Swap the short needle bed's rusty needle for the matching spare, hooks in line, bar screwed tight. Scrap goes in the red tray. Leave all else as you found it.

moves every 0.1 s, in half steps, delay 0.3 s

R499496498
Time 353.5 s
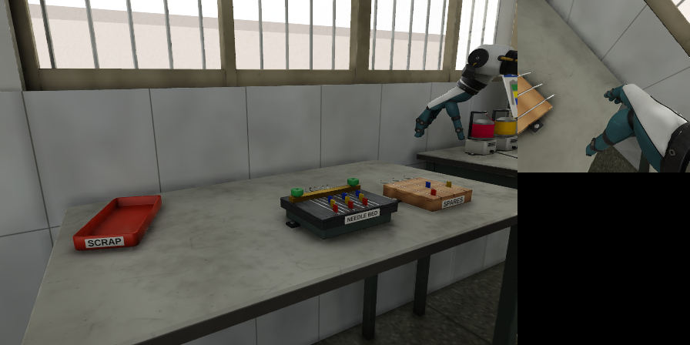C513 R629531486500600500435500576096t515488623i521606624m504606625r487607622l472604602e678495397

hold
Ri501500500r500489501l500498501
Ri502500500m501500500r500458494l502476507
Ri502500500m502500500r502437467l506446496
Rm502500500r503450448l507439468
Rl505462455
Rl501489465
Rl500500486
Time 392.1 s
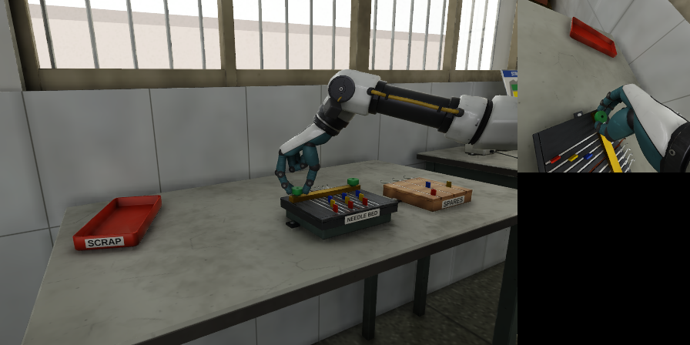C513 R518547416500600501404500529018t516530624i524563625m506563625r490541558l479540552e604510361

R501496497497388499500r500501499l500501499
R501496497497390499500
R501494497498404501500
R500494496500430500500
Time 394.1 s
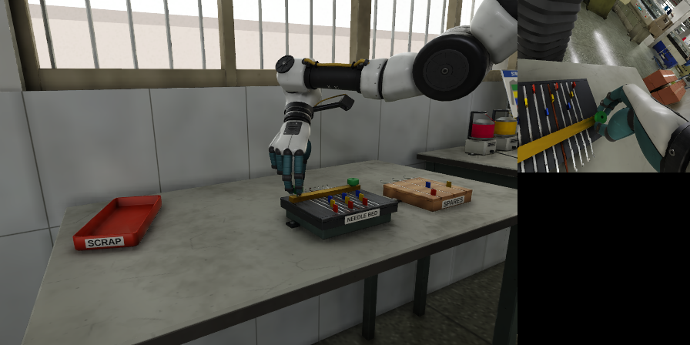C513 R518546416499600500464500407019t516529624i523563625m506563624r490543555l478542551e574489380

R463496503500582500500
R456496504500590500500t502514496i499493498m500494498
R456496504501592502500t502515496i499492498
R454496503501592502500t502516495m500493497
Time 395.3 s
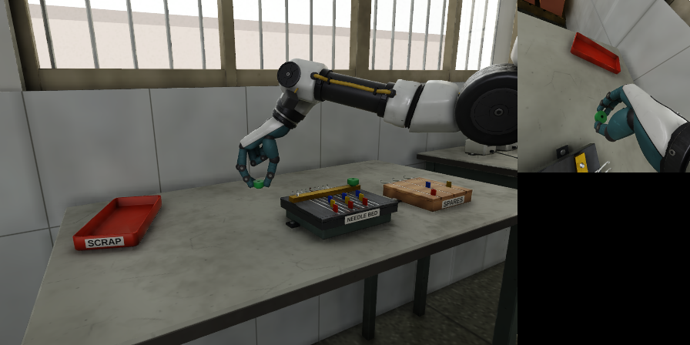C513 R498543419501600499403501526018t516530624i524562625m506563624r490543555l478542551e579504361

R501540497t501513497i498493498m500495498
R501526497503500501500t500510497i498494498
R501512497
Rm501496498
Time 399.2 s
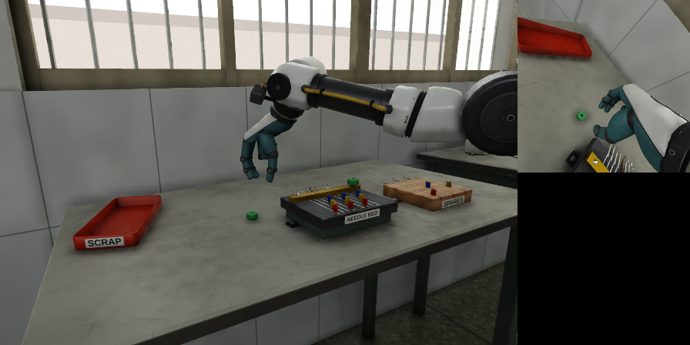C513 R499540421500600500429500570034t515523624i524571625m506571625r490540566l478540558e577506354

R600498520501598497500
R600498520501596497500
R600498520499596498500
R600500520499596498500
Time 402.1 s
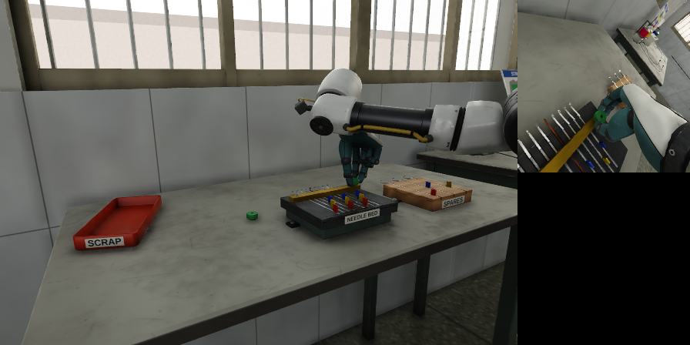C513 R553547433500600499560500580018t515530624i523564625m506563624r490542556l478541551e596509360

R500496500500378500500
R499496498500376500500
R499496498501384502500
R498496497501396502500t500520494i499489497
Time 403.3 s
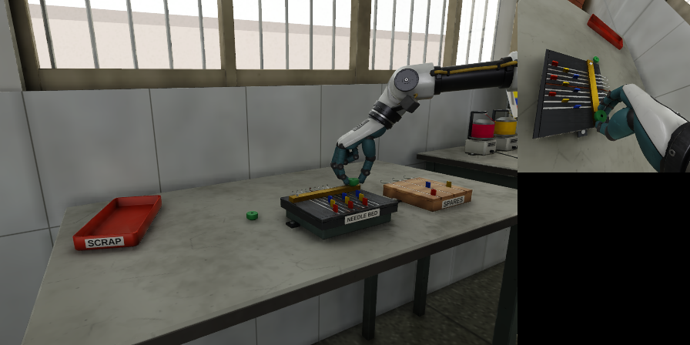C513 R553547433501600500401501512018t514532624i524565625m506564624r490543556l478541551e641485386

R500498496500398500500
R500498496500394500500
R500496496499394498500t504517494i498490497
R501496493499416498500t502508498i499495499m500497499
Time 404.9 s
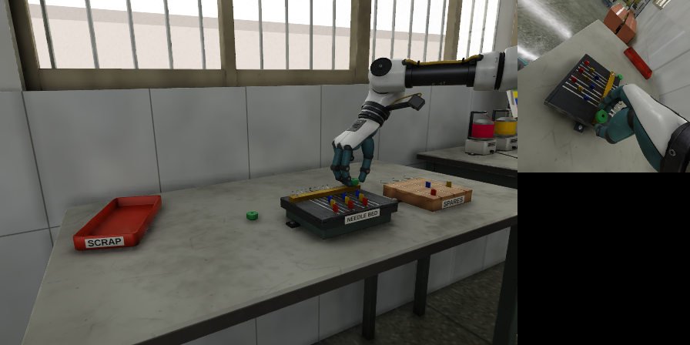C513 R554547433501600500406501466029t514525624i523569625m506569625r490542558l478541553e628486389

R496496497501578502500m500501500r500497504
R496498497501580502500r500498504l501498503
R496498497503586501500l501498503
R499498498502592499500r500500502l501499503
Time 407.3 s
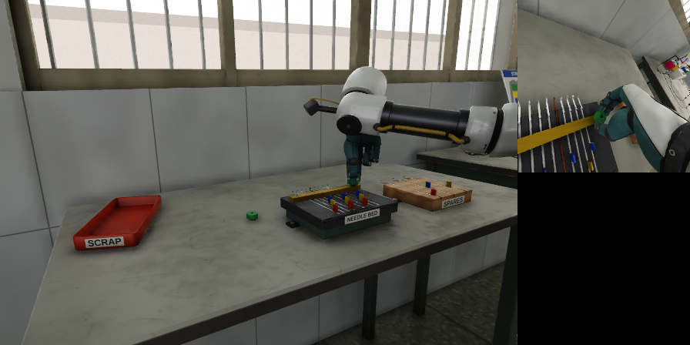C513 R553547433500600500519500598018t516530624i524564625m506562624r490540562l479539556e608511359

R500496496498388501500
R500496496498398501500r500501498l500501498
R500496496498406501500
R501496497498414501500
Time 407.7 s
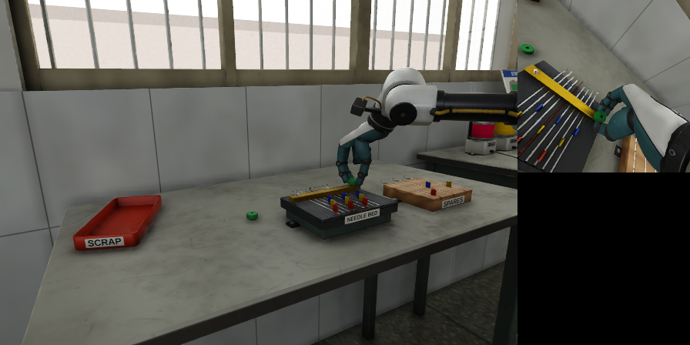C513 R553547433501600501440500580018t516530624i524564625m507562624r490540559l479540553e633502368

R501496497498422501500r499501499l500501499
R501496497500422500500
R501496497499422498500
R501496497497420499500r500501499
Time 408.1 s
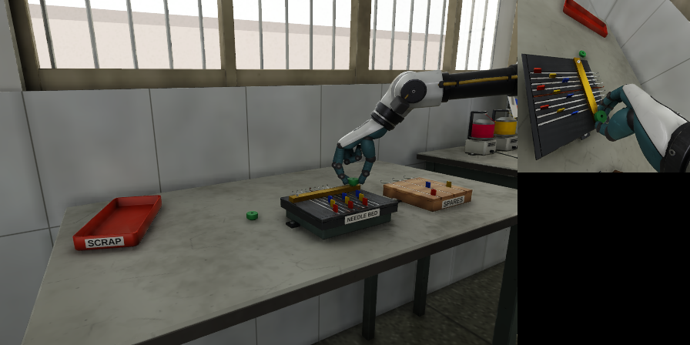C513 R553547433500600500404500529018t514531624i524564625m507563625r491541557l479540552e642488382

R503496496497416499500
R503496496498406501500
R503496496500398500500
R503496496499392498500
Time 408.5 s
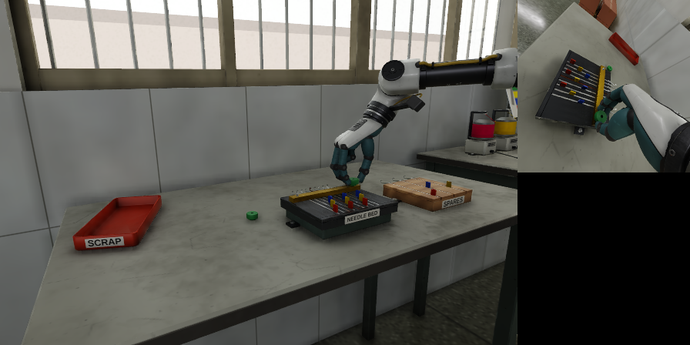C513 R553547433501600501403501475018t514530624i524564625m507563625r490542556l478541551e636484388

R503494496499396498500t502516495i499489497m499491497r500501500
R502494495499420498500t501506499i500496499m500497499
R502494495499448498500t500499500i500501500m500501500r500499500
R504494495500474500500t500498500i499504500m501504500r500499500
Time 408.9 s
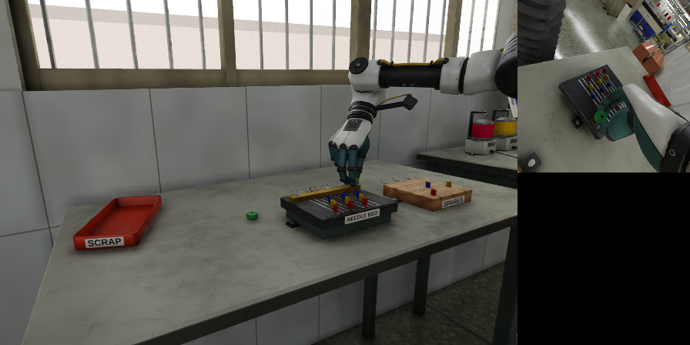C513 R553547433500600501442500419018t514530624i524564625m506563625r490542556l478541551e613488391

Rt500496500i499505500m500505500
R503496496t500496500i500505500m500506500r500498502l501498502
R500496496502500499500t501497500r500499506l500498505
R498496497i500501500r500499506l500498505
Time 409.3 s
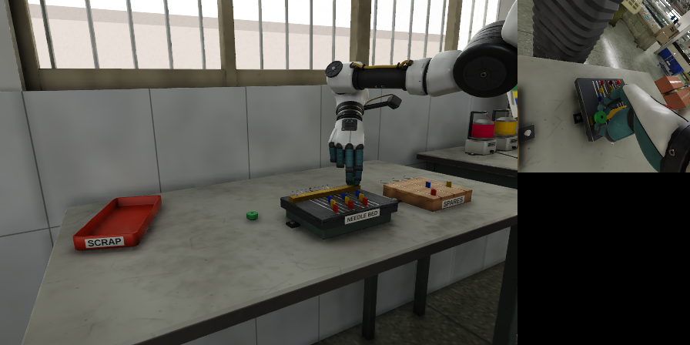C513 R553547433500600499471499404023t514527624i524566625m506565625r490542556l478541551e597487391

hold
R501496497500506500500r500500502l501500502
R501498497500518500500r500500502l501500502
R502498499500540500500r500500502
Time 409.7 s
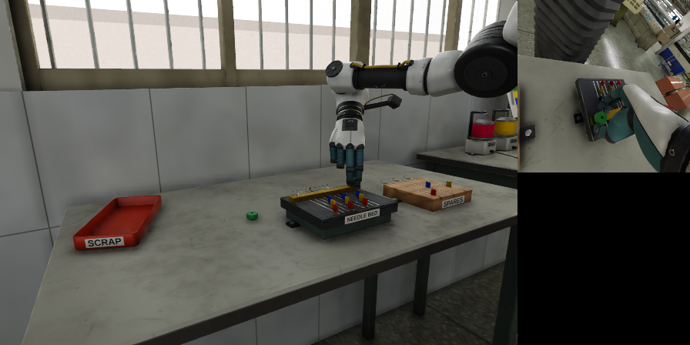C513 R553547433500600500472500404031t515524624i524570626m506570625r490540562l478539556e597487391

R502496499502570499500r500500502l500500502
R503496498502594499500r500500502
R503496496501606502500
R502496495499606503500
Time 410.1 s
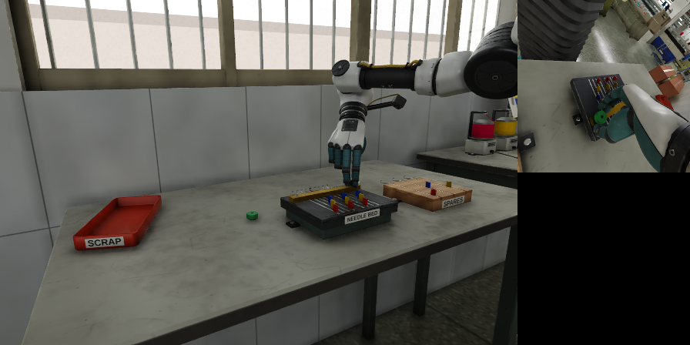C513 R553547433500600500454500411031t515524624i523570626m506570625r490540564l479539558e601488391

R499496494499596503500
R497496495501586502500
R496496497501580502500
R496496497501578502500
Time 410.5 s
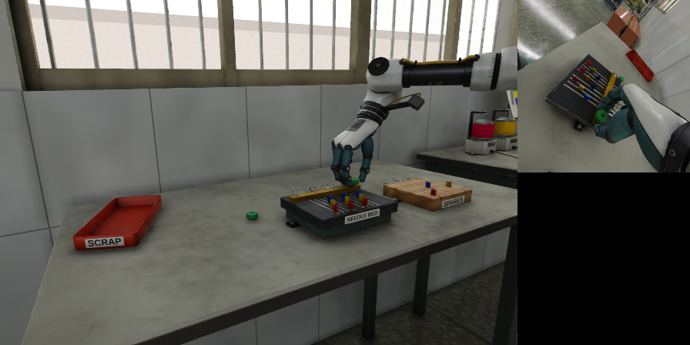C513 R554547433501600500407501463031t515524624i523570626m506570625r490540566l479539559e627487390

R499496498501578502500
R498498497501580502500
R498498497500586500500
R498498497500590500500
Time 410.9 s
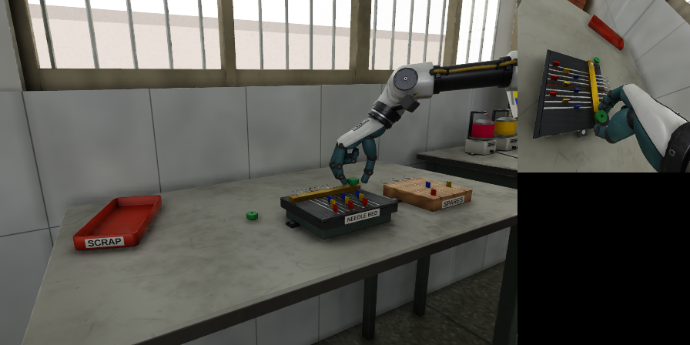C513 R553547433501600500402501517031t515524624i523570626m506570625r490540566l479539559e641484386

R497498499502600499500
R498498501502610499500
R497498499500618500500
R499500498499620498500
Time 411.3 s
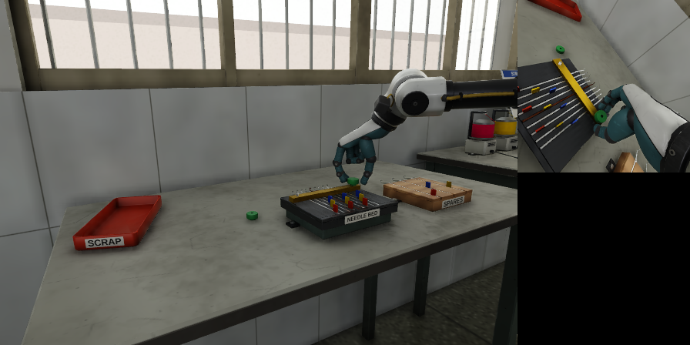C513 R553547433500600500423500564031t515524624i523570626m506570625r490540566l479539559e641494376

R498500497499622498500
R498498497501620497500
R498498497499618498500
R498498497499612498500
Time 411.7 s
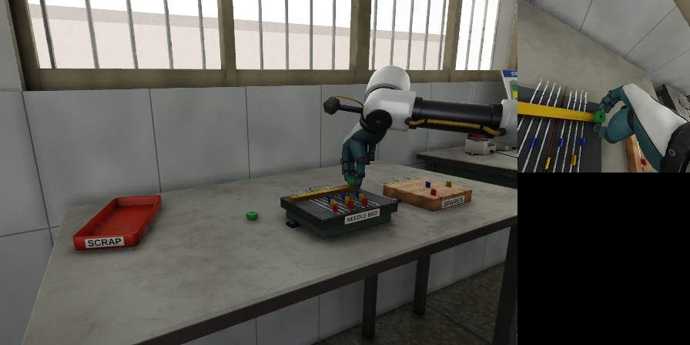C513 R553547433499600500501500600031t515524624i523570626m506570625r490540566l479539559e621509361

R498498497498592497500t500505500i500495500m500490500
R498496497498564497500
Rt500505500i500494500m500495500
R501496497500496500500t500499500i500494500
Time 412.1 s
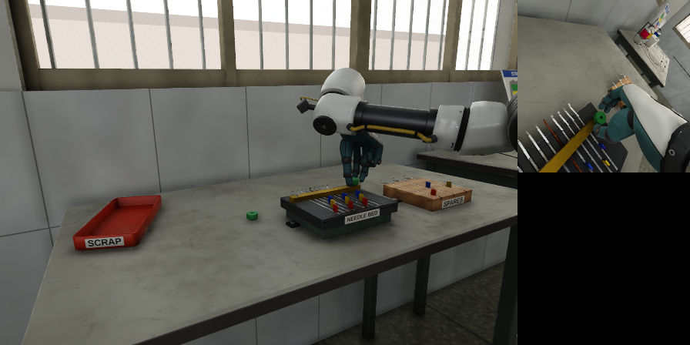C513 R553547433499600501571500570031t515524624i523570626m506570625r490540566l479539559e597509360

R501498497500460500500t501504499i500498499m500498499
R501498497500428500500t502512497i499496498m500493498r500500498l500501498
R501496497500402500500t502518495i499494497m499491497r500500497l501500497
R501496497500388500500t501516495i499493498l501501497
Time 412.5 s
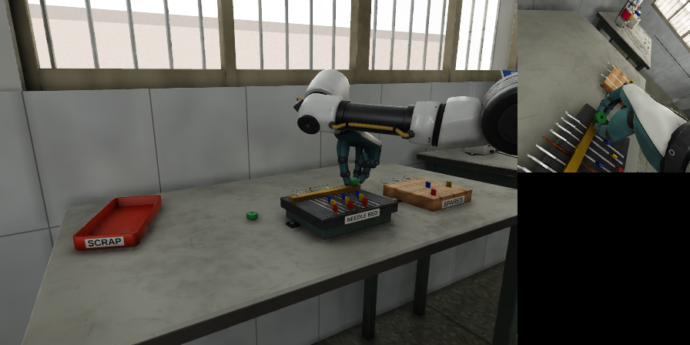C513 R553547433500600500581500559022t514526625i524563626m506563625r490540566l479539559e590507362

R501496497500382500500r500500497l501501498
R501496497500380500500t500517495i499492498m500492497r500500497l500500498
R501496497500380500500t499519494i499490497m500491496l500500498
R501496497498380501500t499521493i499489496m500490495r500500497l500500498
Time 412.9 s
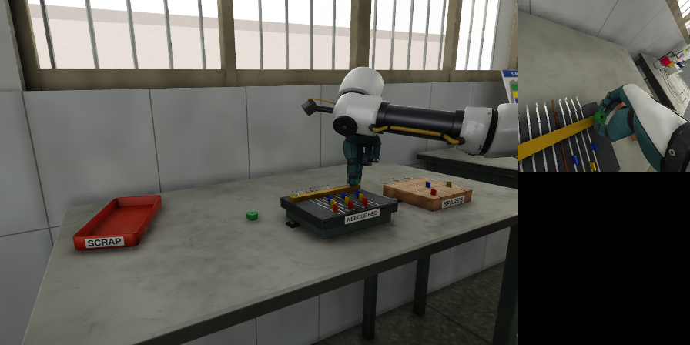C513 R553547433501600500525500597018t516529624i523563625m506561625r490540563l479540556e606511359

R501496497498384501500l500501498
R501496497498398501500r500501497l500501498
R501494497498406501500i498489497m500489496l500501498
R501494497498412501500
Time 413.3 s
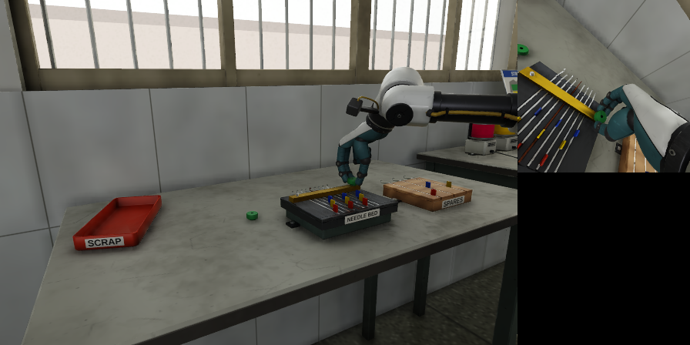C513 R553547433501600500453500588017t516530624i524563625m506561625r490540560l479540554e632503367

R501496497498420501500m500488495r499501499l500501499
R501496497498422501500
R501496497497422499500
R501496497497422499500r500501499
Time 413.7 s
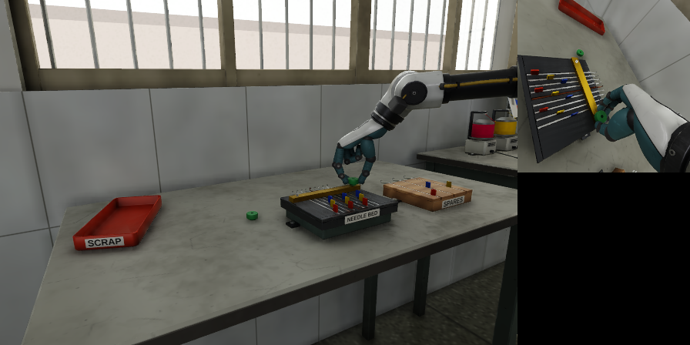C513 R553547433501600501405500533017t515530624i524563625m506562625r491541557l478541552e642489381

R501496497497420499500
R502496499499412498500
R502496499500398500500
R501496497500394500500t500517495i498490497m500489496r500501499
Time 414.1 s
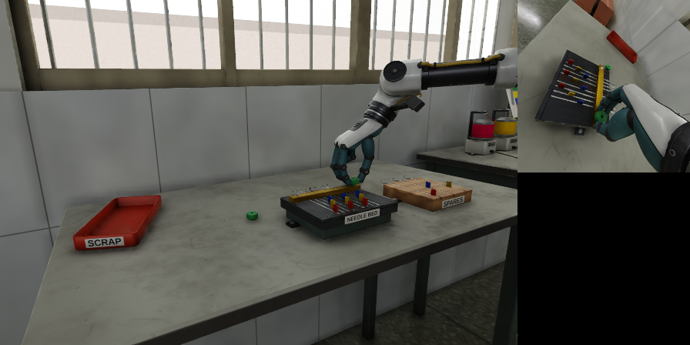C513 R553547433501600501402501479017t514530624i524563625m506562625r490542556l478542551e636484388

R501494497499394498500t501519494m500488495
R503494496499414498500t500509498i499495499m500494498
R503494496499438498500t500500499i500501500m499500500r500499500
R503494496499474498500t500498500i500503500m499503500
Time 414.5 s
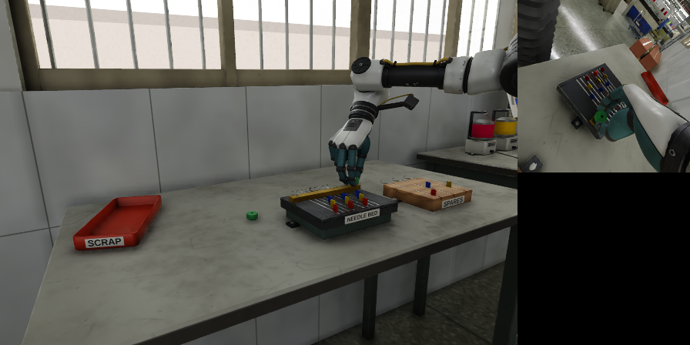C513 R553547433500600501437500422018t514530624i524563625m506562625r490543556l478542551e615488390

R503496496502506499500t500497500i500504500m500504500
R503496498502544499500t500496500i500505500m500507500r500499502l500499502
R503496498502576499500t500496500r500498506l501498503
R502496499500598500500t500498500m500503500l501498506
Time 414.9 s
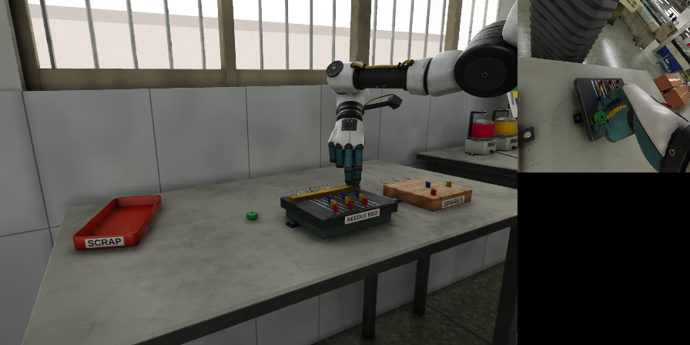C513 R553547433500600499468499405022t515527624i524565625m506564625r490542556l478542551e597487391

R501496497501608502500l500499504
R499496494501606502500r500500502
R498494492501594502500t501500500r500500502l500500502
R497496495499586503500r500500502
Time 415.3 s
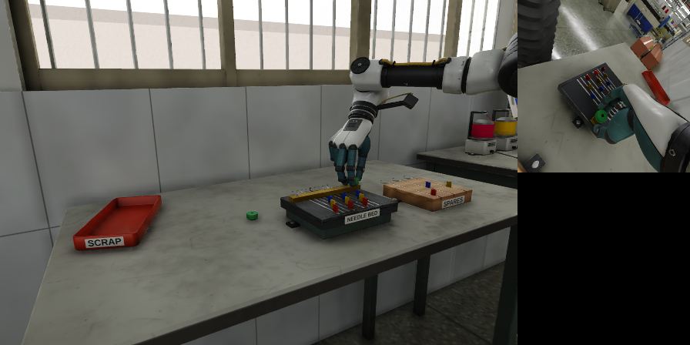C513 R553547433501600501431501428031t514524624i524569625m506570625r490540561l479540555e615488391

R496496497501580502500r500500502
R496498497501578502500r500500502l500500501
R498496497501578502500r500500502
R498498497501580502500
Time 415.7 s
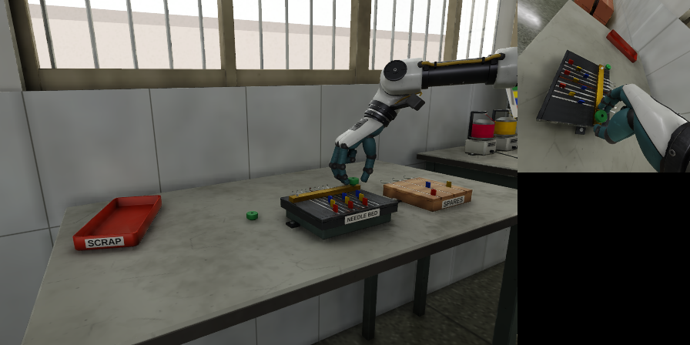C513 R553547433501600500400501494031t515524624i524570625m506570625r490540564l478540558e636484388

R498498497501586502500l501500501
R498498497501590502500
R499498498500600500500
R497498499501612497500
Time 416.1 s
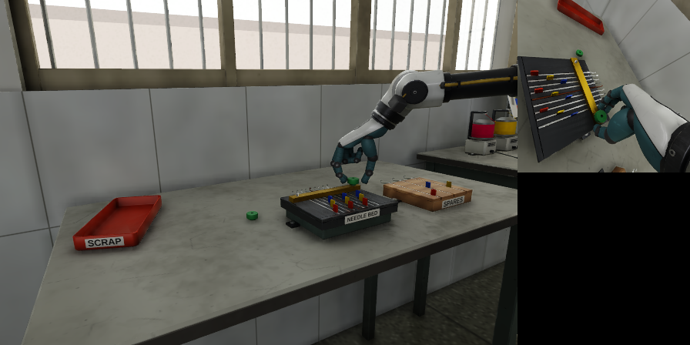C513 R553547433500600500412500547031t515524624i524570625m506570625r490540566l478540559e642488381

R497498499501620497500
R496498497501620497500
R497498499500622500500
R497498499499622498500
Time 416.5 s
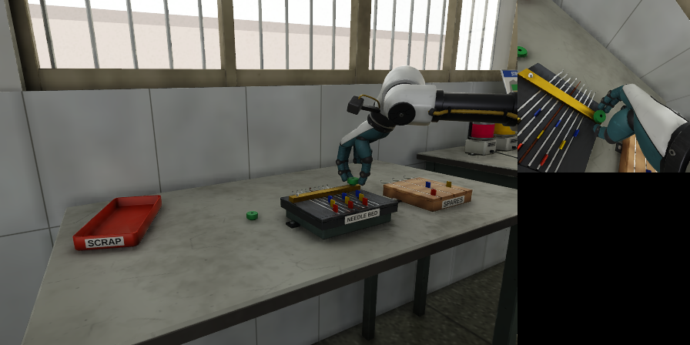C513 R553547433500600500464500593031t515524624i524570625m506570625r490540566l479539560e632503367

R498498497499616498500
R498498497499608498500t500502500i500498500m500497500
R500498496499584498500t500510500i500495500m500495500
R500496496499556498500m500495500
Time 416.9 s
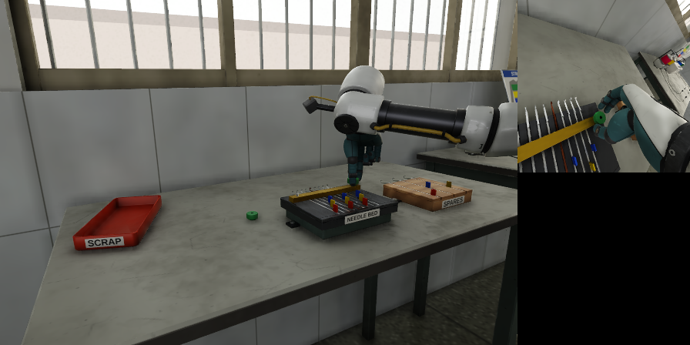C513 R553547433499600500545500589031t515524624i524570625m506570625r490540566l479539560e607511359

R500496496499530498500t500501500i500495500m500495500
Rt500497500i500495500m500495500
Rt501504499i499499499m500499499
Rt502514497i499495498m500496498r500500498l500500498
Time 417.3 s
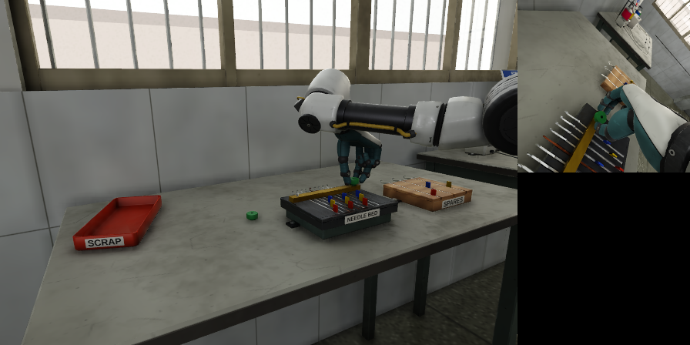C513 R553547433500600501584500554021t515529625i524565625m506565626r490540566l479540560e590507362

Rt502520495i498493498m500494497r500500497
Rt502518495i499492498m500493497l500500497
Rt502517495i499491498m500492497r500500497
R502496499500492500500t502517495i499491497r500500497l501500498
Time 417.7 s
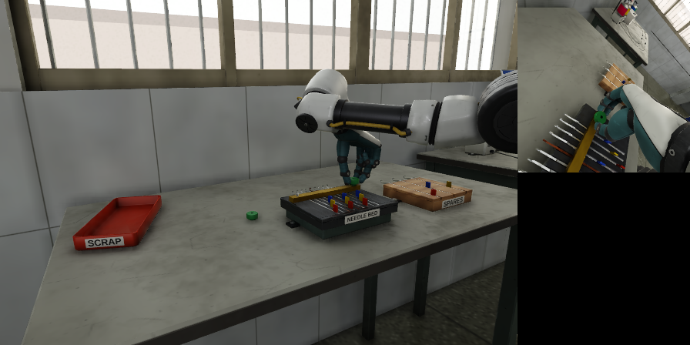C513 R553547433500600500585500552019t515529624i524564625m506563625r490540565l479540559e588506363

R502498499500478500500i498491497r500500497l501501498
R502498499500450500500t502518494r500500497l501501498
R502498499500422500500t502521493i498491497m500492496l500500498
R502496499500400500500t502523492i498489497m500491496r500501497l500500498
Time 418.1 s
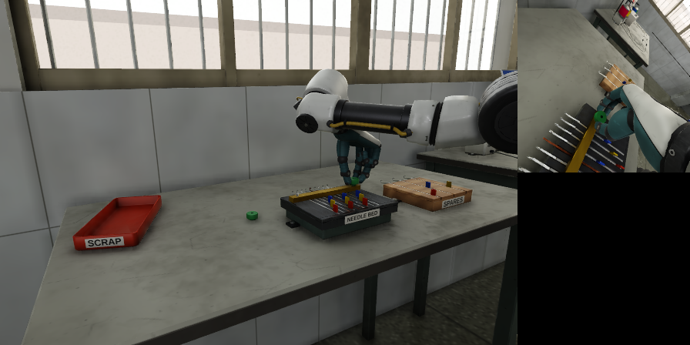C513 R553547433500600500583500555018t515530624i524563625m506562625r490540561l479540556e589506363

R502496499500386500500l500500498
R502496499500380500500l500501498
R502498499501380502500i498489496r499501499
R501498497501380502500
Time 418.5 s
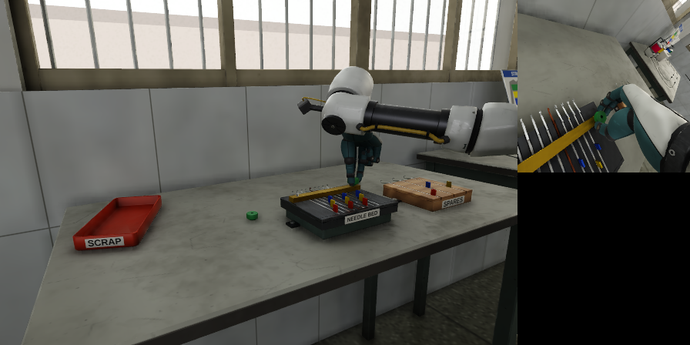C513 R553547433500600499541500591018t515530624i524563625m506562625r491540558l479540553e601510359

R501496497500380500500
R499496498500386500500r500501499l500501499
R499496498498396501500
R501496497498406501500
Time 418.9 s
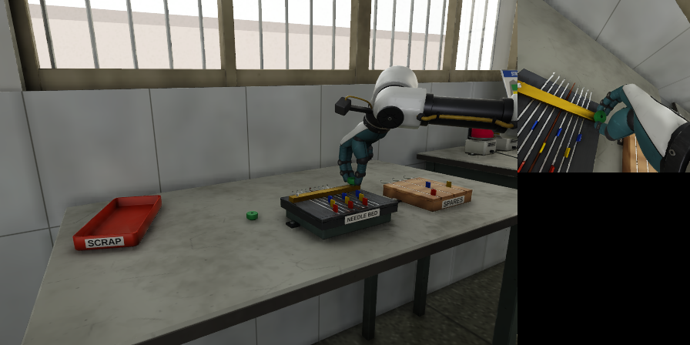C513 R553547433501600500460500592017t516530624i524564625m507562625r490541557l479541552e627506364

R501496497498414501500
R501498497498420501500
R501498497498422501500t500521492m499490496r500501500
R501496497498422501500
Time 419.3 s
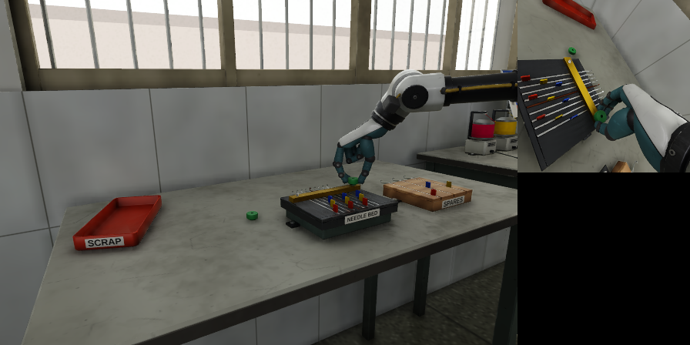C513 R553547433501600500410501543017t516531624i524564625m507563625r490542556l478542551e642491379

R501496497500420500500
R501496497500418500500
R501496497499408498500
R501496497499396498500
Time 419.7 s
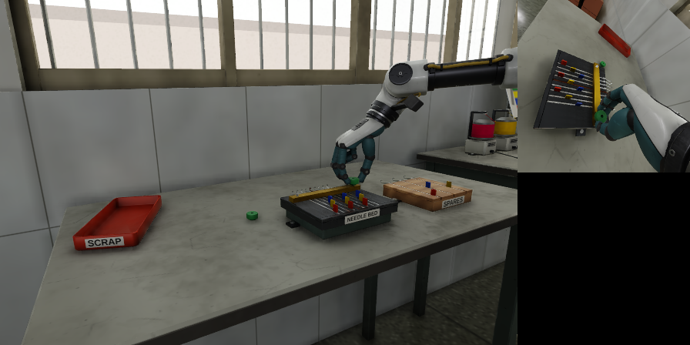C513 R553547433500600500400500498017t515531624i524564625m506563625r490543556l478542551e639484387

R501496497499392498500
R500496496500396500500t501518495i499490497m500491497
R500496496499418498500t500507498i499496499m500496499
R502496495499446498500t500499500i500501500m500501500
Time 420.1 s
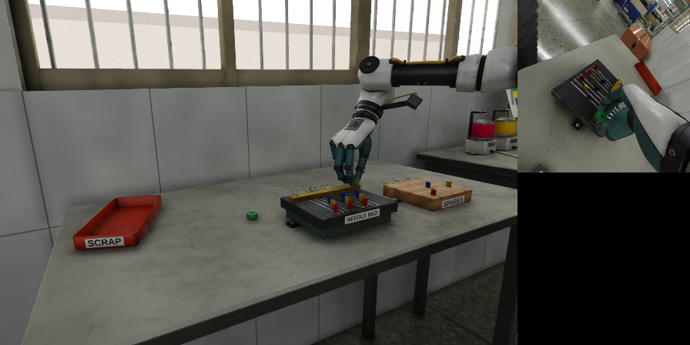C513 R553547433500600501427500432017t514531624i524564625m506563625r490543556l478542551e621487390

R503496496499482498500t500498500i500503500m500503500
R503496496502512499500t500497500i500505500m500505500
R503496498502550499500t500496500i500505500m500506500r500498503l500498503
R503496498502582499500t501496500r500497504l500499503
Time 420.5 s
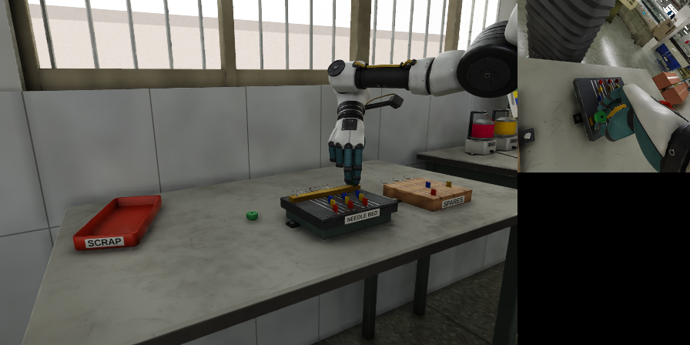C513 R553547433500600499468499405021t514528624i524565625m506563625r490543556l478542551e598487391

R503496498500602500500r500498506l501498506
R503496496501608502500m501501500l500500504
R500496496501602502500l500500503
R497496495501592502500r500500502l500500502
